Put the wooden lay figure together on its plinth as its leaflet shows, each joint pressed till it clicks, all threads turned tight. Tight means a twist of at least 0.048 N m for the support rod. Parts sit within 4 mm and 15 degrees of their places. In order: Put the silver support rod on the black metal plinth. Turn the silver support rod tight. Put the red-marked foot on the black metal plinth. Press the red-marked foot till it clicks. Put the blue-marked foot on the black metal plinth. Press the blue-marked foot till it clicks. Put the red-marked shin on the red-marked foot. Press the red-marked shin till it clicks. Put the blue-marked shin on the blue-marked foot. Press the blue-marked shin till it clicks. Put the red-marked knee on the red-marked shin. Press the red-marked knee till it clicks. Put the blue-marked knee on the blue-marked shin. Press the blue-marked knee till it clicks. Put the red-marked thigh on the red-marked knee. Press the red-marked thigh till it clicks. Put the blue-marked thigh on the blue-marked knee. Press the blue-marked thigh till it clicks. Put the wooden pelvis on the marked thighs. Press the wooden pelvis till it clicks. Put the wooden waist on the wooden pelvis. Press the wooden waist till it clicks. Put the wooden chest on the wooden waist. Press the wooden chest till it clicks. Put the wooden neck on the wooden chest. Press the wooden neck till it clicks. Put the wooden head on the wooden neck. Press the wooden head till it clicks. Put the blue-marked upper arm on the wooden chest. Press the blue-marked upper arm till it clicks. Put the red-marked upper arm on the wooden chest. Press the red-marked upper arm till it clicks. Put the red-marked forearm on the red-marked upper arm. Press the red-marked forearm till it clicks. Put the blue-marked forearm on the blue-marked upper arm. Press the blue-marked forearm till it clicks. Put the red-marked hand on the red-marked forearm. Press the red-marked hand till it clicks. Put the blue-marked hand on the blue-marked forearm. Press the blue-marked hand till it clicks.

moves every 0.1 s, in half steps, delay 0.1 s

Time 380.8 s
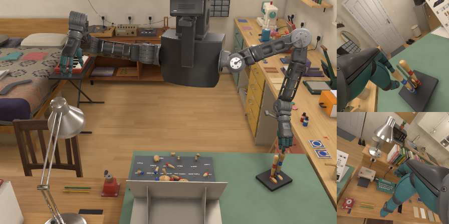C531 R392643580500600500471500404096t515488623i521606624m504606625r487607622e387648674 L642749569499598479503521598016t515475625i515430625m507456574r490460566e660623628

Li501504500
Li501505500
hold
L498516508i500506499
L498518508i500507499
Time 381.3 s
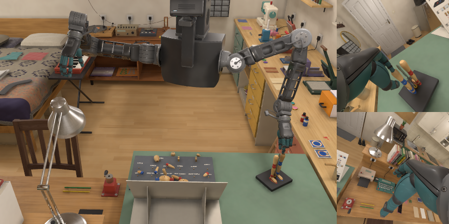C531 R392643580500600500471500404096t515488623i521606624m504606625r487607622e387648674 L642749569499598478503522598017t515475625i515430626m507456574r490460566e660623628

hold
Li501507499
hold
Li501507499
Li501507499
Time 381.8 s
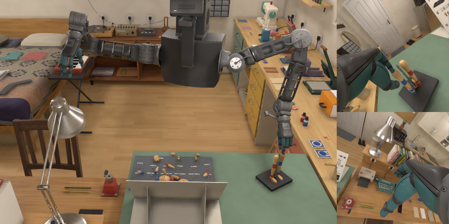C531 R392643580500600500471500404096t515488623i521606624m504606625r487607622e387648674 L642749569499597478503522597015t515475625i515432625m507456574r490460566e660623628

hold
hold
hold
L496506507504502500500t500509499i500493500e498498492
L493494510501504498500t500511499i500489500
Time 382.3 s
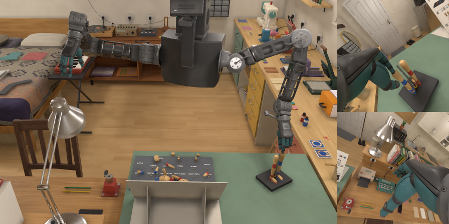C531 R392643580500600500471500404096t515488623i521606624m504606625r487607622e387648674 L642749569499598478503522597014t515475625i515434625m507456574r490460566e660623627

L482480513492510493500t500510500i500487500
L471466516482516490500
L460466519476520489500
L452470517473522490500
L443472508470524493500
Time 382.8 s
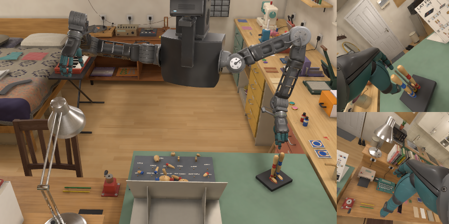C531 R392642580500600500471500404096t515488623i521606624m504606625r487607622e387648674 L635743573502594466516533593032t515486625i515421625m507456574r490460566e659620629

L437470495467522494500
L433470473466520495500
L430472453468518496500
L433478430474516497500
L436486416480510498500
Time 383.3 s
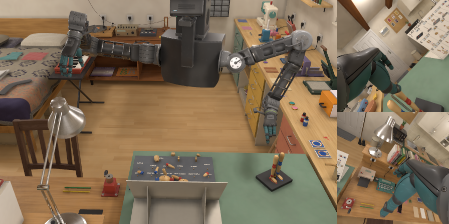C531 R392643580500600500471500404096t515488623i521606624m504606625r487607622e387648674 L619735566498581442533555576032t515486625i515421625m507456574r490460566e662629627

L441494402488502498500
L444502397495496497500
L447508396505488498500
L449516397513482498500
L449522404522478498500
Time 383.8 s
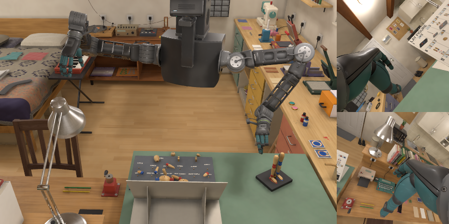C531 R392643580500600500471500404096t515488623i521606624m504606625r487607622e387648674 L604735541501578438533558574032t515486625i515421625m507456574r490460566e665647618

L451526414525474500500
L457528429529472502500
L459530441529472505500
L463530450530472507500
L465532460529472509500
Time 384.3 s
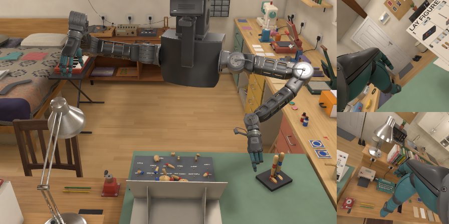C531 R392643580500600500471500404096t515488623i521606624m504606625r487607622e387648674 L593742522511590459514540591032t515486625i515421625m507456574r490460566e661667603

L467534469528472511500
L468532476526472512500
L470530479525472513500
L472530485525472513500
L474530488524474515500
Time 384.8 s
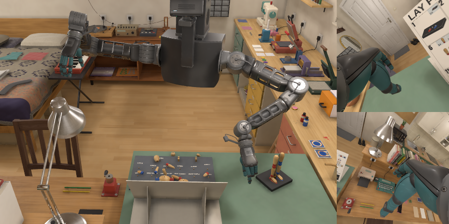C531 R392643580500600500471500404096t515488623i521606624m504606625r487607622e387648674 L585751516509598484488517598032t515486625i515421625m507456574r490460566e652680592

L475528491521474516500
L482522495516480513500
L488514496510486510500
L496506498
hold
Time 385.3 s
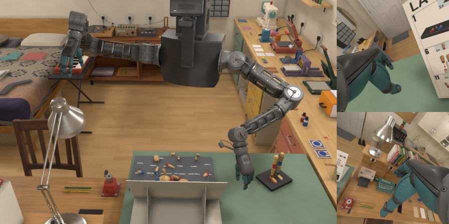C531 R392643580500600500471500404096t515488623i521606624m504606625r487607622e387648674 L580756515499600499470500595032t515486625i515421625m507456574r490460566e647684588

hold
hold
B497499500
B486496500
B471492500
B456489501
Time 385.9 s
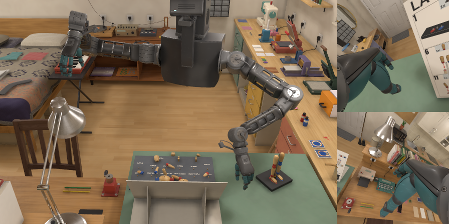C531 R392642583500600500471500404096t515488623i521606624m504606625r487607622e387648680 L580756518499600499470501595032t515486625i515421625m507456574r490460566e647684593

B446486501
B440484501
B440484501
B444485501
B453488501
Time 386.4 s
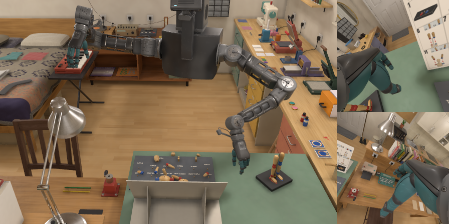C531 R393643611500600500472500404096t515488623i521606624m504606625r487607622e388648709 L581756548499600499470500595032t515486625i515421625m507456574r490460566e649684623

B465491500
B480495500
hold
hold
hold
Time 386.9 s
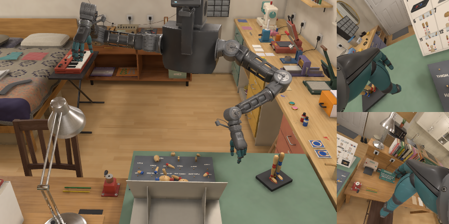C531 R394643624500600500472500404096t515488623i521606624m504606625r487607622e389648719 L582756561499600499470501595032t515486625i515421625m507456574r490460566e649684633

hold
hold
hold
L487498495500502500500
L468498492503506499500
L437504486503510499500
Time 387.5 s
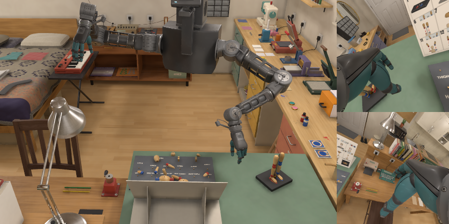C531 R394643624500600500472500404096t515488623i521606624m504606625r487607622e389648719 L580756560499600499470500596032t515486625i515421625m507456574r490460566e647686632

L414512483503512499500
L396524482500514500500
L390532484500516500500
L389538486500518500500e421540462
L390540484500518500500e417534464
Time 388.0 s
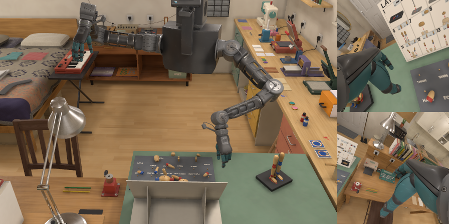C531 R394643624500600500472500404096t515488623i521606624m504606625r487607622e389648719 L557761556500600501482499598032t515486625i515421625m507456574r490460566e630697622

L395546484498516499500e415534472
L397550485497516501500e412534478
L400552487499516502500e414530483
L407552486499516502500e415526488
L420552488499514502500e422522492
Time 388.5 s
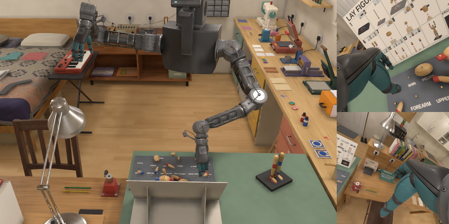C531 R394643624500600500472500404096t515488623i521606624m504606625r487607622e389648719 L531773552500600501497499600032t515486625i515421625m507456574r490460566e608704617

L436550493500512500500
L460538494500508500500
L477526497499506502500
L492514498
L497506501
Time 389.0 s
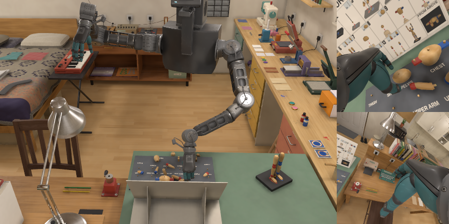C531 R394643624500600500472500404096t515488623i521606624m504606625r487607622e389648719 L519783551499600501505499600032t515486625i515421625m507456574r490460566e597708617

L500500500
hold
hold
L498502499
L496506498
L494510499
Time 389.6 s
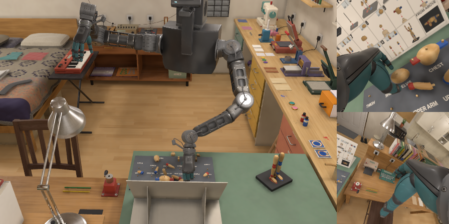C531 R394643624500600500472500404096t515488623i521606624m504606625r487607622e389648719 L518784550499600501505499600032t515486625i515421625m507456574r490460566e597708617

L494510499498500499500
L494510499
L494510499
L494512499
L494512499
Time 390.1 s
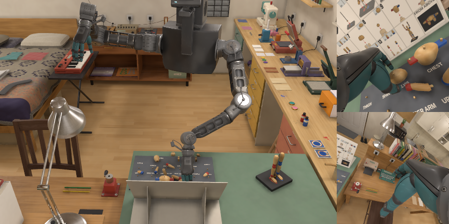C531 R394643624500600500472500404096t515488623i521606624m504606625r487607622e389648719 L517786550499600500505500600032t515486625i515421625m507456574r490460566e594709617

L494510499
L496506500
hold
L500502500
hold
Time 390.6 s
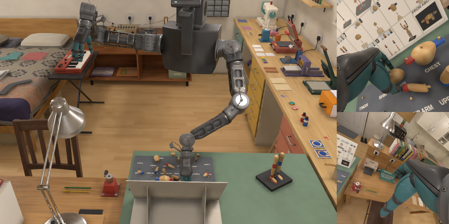C531 R394643624500600500472500404096t515488623i521606624m504606625r487607622e389648719 L516788550500600500505500600032t515486625i515421625m507456574r490460566e593709617

hold
Lt500492500i499504501
hold
Li500505500
Lt500495500i500506500
Lt500496500i500507500
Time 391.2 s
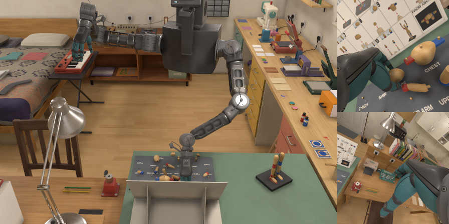C531 R394643624500600500472500404096t515488623i521606624m504606625r487607622e389648719 L515788550499600500505500600022t515478625i515426625m507456574r490460566e592709617

Lt500495500
Lt500498500i500506500
Lt500497499
Lt500492498i501509498m500500497r500500498
Lt501491498r500500497
L500498500t501490498i502510498m500500497
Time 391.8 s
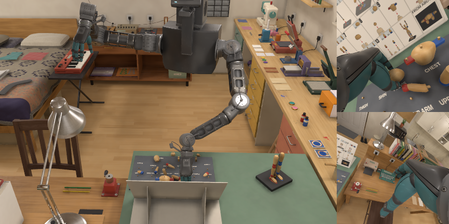C531 R394643624500600500472500404096t515488623i521606624m504606625r487607622e389648719 L515788550499600500505500600017t515476625i515431626m507456573r490460565e593709617

L500494500i501509498m500500497r500500497
L500486500m500500497r500500497
L500472500m500500497
L500462500m500500497r500500497
L500462500
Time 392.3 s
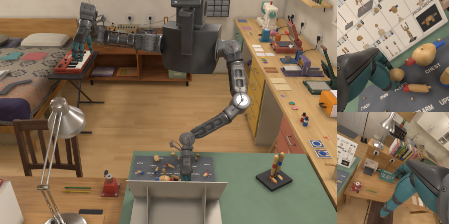C531 R394643624500600500472500404096t515488623i521606624m504606625r487607622e389648719 L516784550500600500505500600017t515476625i515431626m507456568r490460560e594708617

L500470500m500500497r500499498
hold
L500494500
Lm500499499r499499499
L500500500
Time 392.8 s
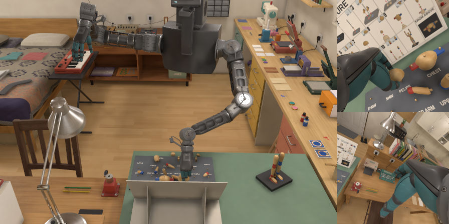C531 R394643624500600500472500404096t515488623i521606624m504606625r487607622e389648719 L516779550499600500505500600017t515476625i514431626m507456565r490459558e596707616

hold
hold
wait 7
L512488502500496500500e512490495
L529476502500494500500
L557462504500492500500
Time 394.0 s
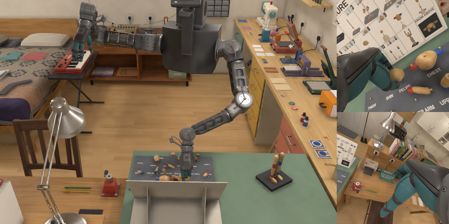C531 R394642624500600500472500404096t515488623i521606624m504606625r487607622e389648719 L517778550500600500503500600017t515476625i514431626m507455564r489458557e598706615

L580456507501488498500
L599452510501486498500
L603454510500486500500
L608458511500486500500e592468518
L608460511500486500500e589462521
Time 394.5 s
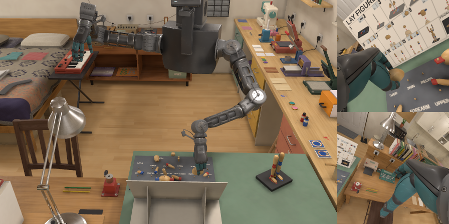C531 R394643624500600500472500404096t515488623i521606624m504606625r487607622e388648719 L539767552500600500493500600017t515476625i514431626m507455564r489458557e620700619

L608462511501486498500e584460525
L608462511501486498500
L608464511501486498500
L608464511502486501500
L610466512502486501500
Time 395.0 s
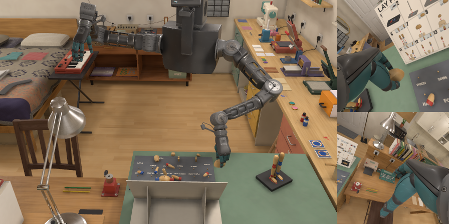C531 R394643624500600500472500404096t515488623i521606624m504606625r487607622e389648719 L566757555501600500481500598017t515476625i514431626m507455564r489458557e641690627

L610466512500486500500
L611468510501486498500
L610470512501486498500
L611468510500486500500t500491498
L611470513500486500500
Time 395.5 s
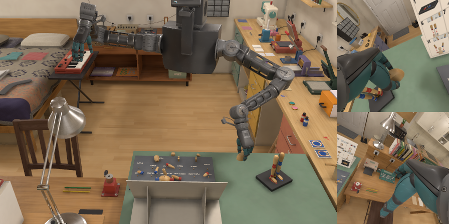C531 R394643624500600500472500404096t515488623i521606624m504606625r487607622e389648719 L594749558501600500469500595017t515476625i514431626m507455564r489458557e656676639

L612470511501486498500
L610474512501486498500
L606476510500488500500
L602480510500488500500
L593488509500488500500
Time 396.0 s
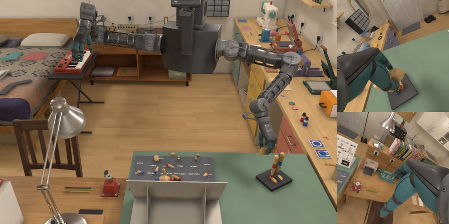C531 R394643624500600500472500404096t515488623i521606624m504606625r487607622e389648719 L622742560501600500458500591017t515476624i514431626m507455564r489458557e664660651

L577496510500490500500
L553502506500494500500
L532506504501496498500
L515506501
hold
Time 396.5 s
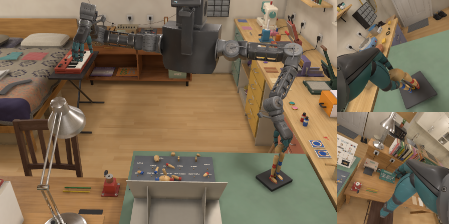C531 R394643624500600500472500404096t515488623i521606624m504606625r487607622e389648719 L637742562501600501452500588017t515476624i514431626m507455564r489458557e666655655

hold
hold
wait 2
L498500499
hold
hold
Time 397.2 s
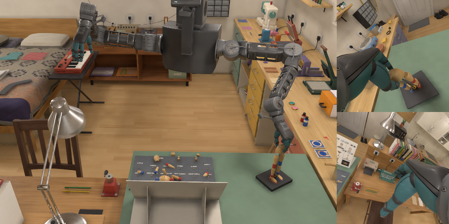C531 R394643624500600500472500404096t515488623i521606624m504606625r487607622e389648719 L637742562502600501452500588017t515476624i514431626m507455564r489458557e666655655

hold
L499500497499500502500
L498502492
L499502490
L497504494
L499506497
L500510500
